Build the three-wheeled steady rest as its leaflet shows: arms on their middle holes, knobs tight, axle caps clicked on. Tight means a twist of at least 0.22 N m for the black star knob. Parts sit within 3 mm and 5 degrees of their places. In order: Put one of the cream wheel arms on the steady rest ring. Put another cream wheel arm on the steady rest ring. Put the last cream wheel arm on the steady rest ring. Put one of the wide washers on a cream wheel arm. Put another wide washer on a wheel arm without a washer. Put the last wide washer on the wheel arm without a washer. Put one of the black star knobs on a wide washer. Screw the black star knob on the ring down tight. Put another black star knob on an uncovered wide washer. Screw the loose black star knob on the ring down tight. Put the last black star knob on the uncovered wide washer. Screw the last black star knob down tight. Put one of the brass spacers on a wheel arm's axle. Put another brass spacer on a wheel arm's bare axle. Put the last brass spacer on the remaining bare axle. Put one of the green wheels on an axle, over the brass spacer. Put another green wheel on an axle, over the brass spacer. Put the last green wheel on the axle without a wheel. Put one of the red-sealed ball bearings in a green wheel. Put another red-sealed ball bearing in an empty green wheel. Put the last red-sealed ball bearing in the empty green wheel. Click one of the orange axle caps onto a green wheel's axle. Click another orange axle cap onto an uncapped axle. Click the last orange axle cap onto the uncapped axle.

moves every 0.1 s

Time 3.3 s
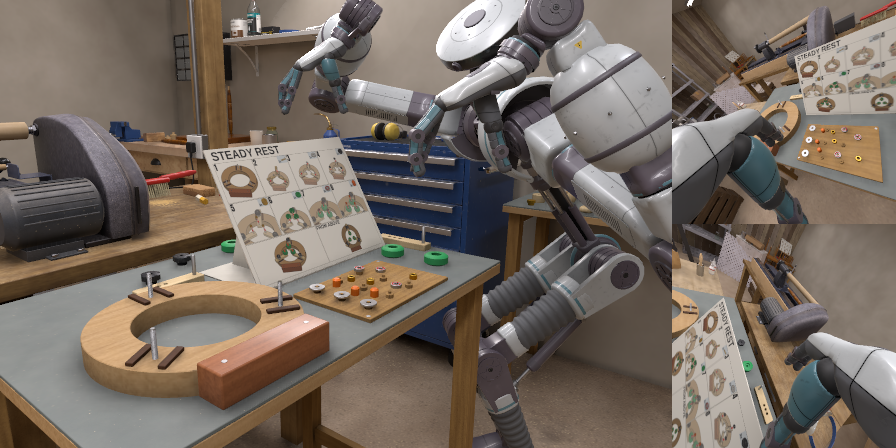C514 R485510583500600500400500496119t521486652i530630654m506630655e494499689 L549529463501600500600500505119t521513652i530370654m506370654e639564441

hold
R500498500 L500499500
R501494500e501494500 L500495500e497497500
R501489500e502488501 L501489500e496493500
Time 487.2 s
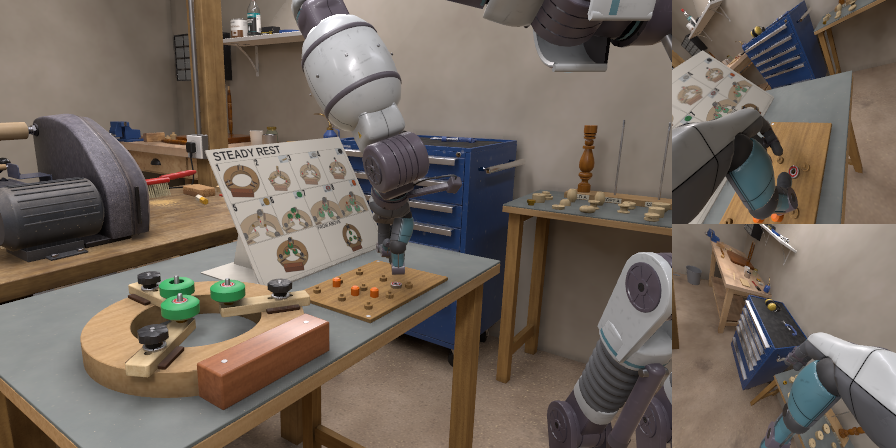C514 R632452628500600500496500600119t521486652i530630654m506630655e736448606 L527584489500600499504499400018t524468633i526415635m509445593e483434503

L502505501
L500502501
hold
hold
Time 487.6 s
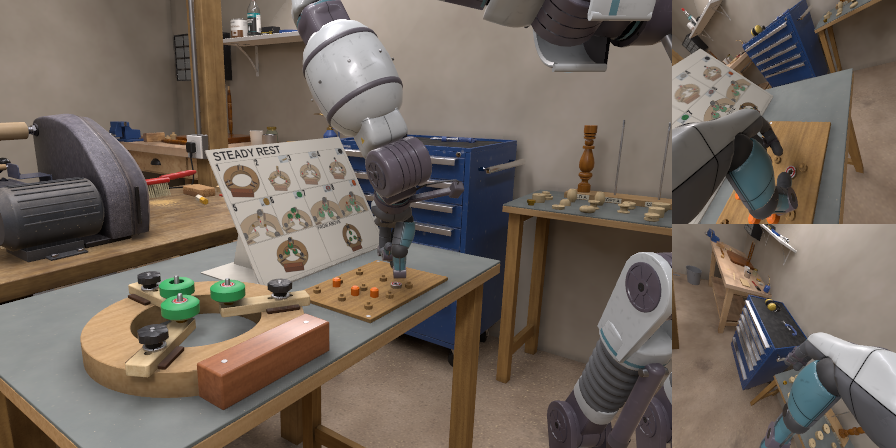C514 R633452628500600500496500600119t521486652i530630654m506630655e736448606 L527585490500600499505500400018t524468633i526415635m509445593e483435502

hold
L500501500
hold
L500500500
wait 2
L500504500
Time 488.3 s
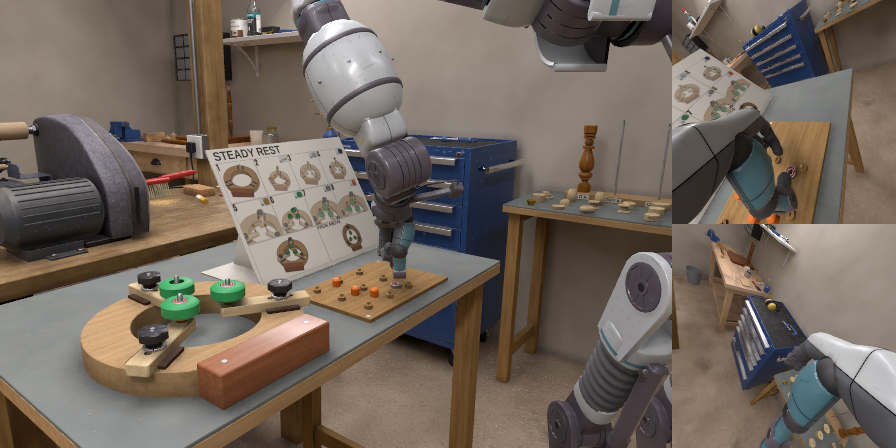C514 R633452628500600500496500600119t521486652i530630654m506630655e736448606 L527585490500600500505500400018t524468633i526415635m509445593e483435502

L500508500
L500510500
L500510499
L500509500
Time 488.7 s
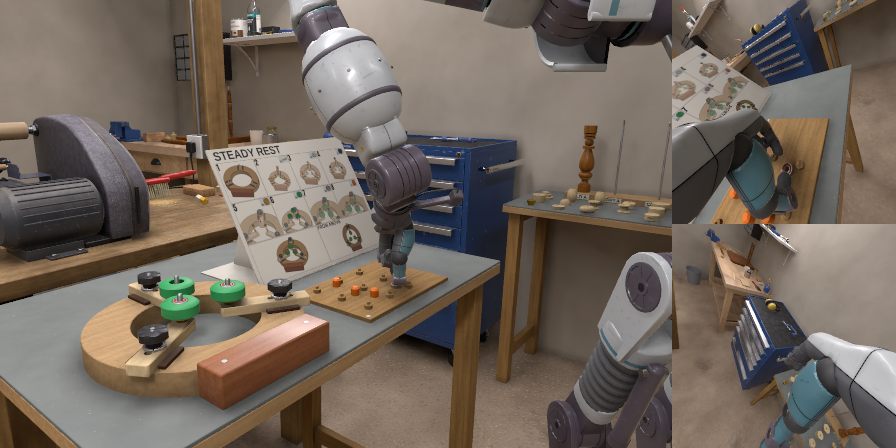C514 R633452628500600500496500600119t521486652i530630654m506630655e736448606 L527589489500600500505500400018t524468633i526415635m509445593e482439500

L500507500
L500505500
L500504500
L500503500
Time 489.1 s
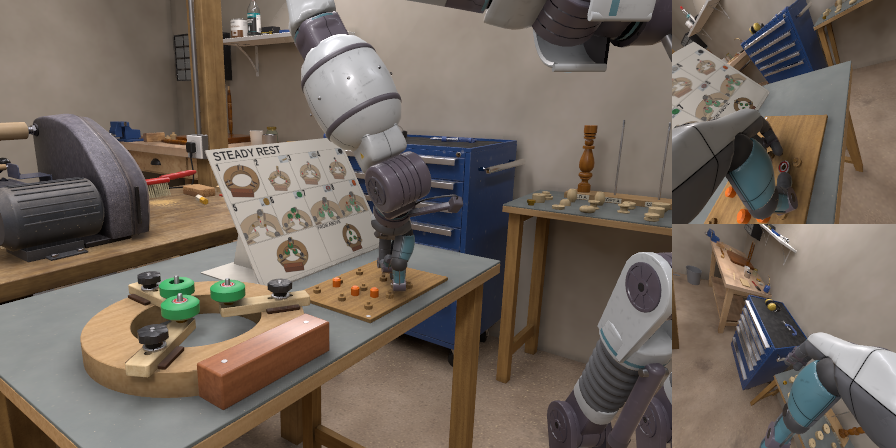C514 R633452628500600500496500600119t521486652i530630654m506630655e736448606 L527592489500600500505500400018t524468633i526415635m509445593e481441499

hold
hold
Lt500499500i500502500
Lt500495500i500505500
hold
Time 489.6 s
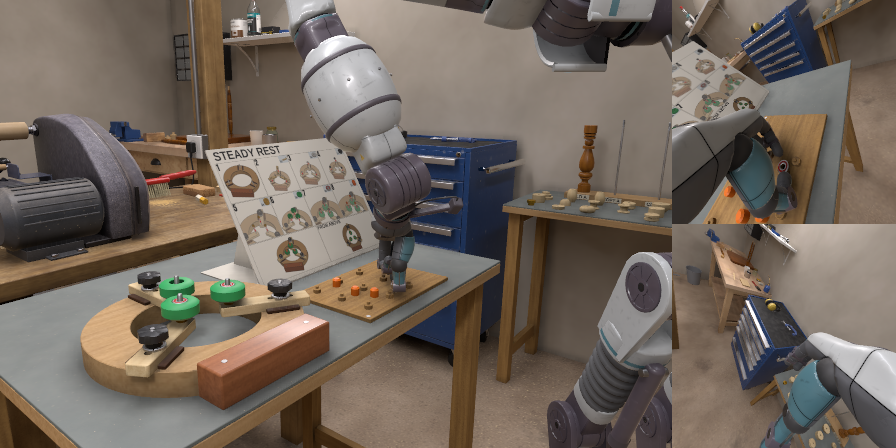C514 R633452628500600500496500600119t521486652i530630654m506630655e736448606 L527592489500600500505500400014t524466633i526418635m509445593e481441499

Li501505500
Li501505500
Li501505500
Lt500499500i500505500
